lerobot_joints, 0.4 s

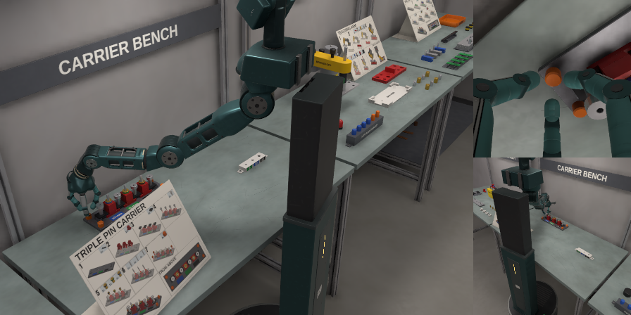R joints -24 49 44 -10 -54 -164, 645 240 55, 0 0 -100, -98 -21 0, 31, tips 0 -24 152, 20 12 153, -21 12 152. Torso joints 751. Base. Camera -527 1323 1174, 39 -76 -52, -89 -45 -1
{"j1.pos": -24.5, "j2.pos": 49.2, "j3.pos": 43.5, "j4.pos": -10.2, "j5.pos": -53.9, "j6.pos": -164.3, "grip.pos": 21, "thumb_x.pos": 0.0, "thumb_y.pos": -24.1, "thumb_z.pos": 152.2, "index_x.pos": 20.4, "index_y.pos": 11.8, "index_z.pos": 152.5, "middle_x.pos": -20.8, "middle_y.pos": 12.0, "middle_z.pos": 152.4, "t1.pos": 751.1, "forward.pos": 0.0, "left.pos": 0.0, "turn_left.pos": 0.0}

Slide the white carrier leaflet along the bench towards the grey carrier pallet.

{"j1.pos": -24.5, "j2.pos": 50.7, "j3.pos": 61.6, "j4.pos": -8.4, "j5.pos": -73.7, "j6.pos": -167.1, "grip.pos": 29, "thumb_x.pos": 0.0, "thumb_y.pos": -32.2, "thumb_z.pos": 152.2, "index_x.pos": 27.4, "index_y.pos": 15.8, "index_z.pos": 152.5, "middle_x.pos": -27.8, "middle_y.pos": 16.0, "middle_z.pos": 152.4, "t1.pos": 751.1, "forward.pos": 0.1, "left.pos": 0.0, "turn_left.pos": 0.0}
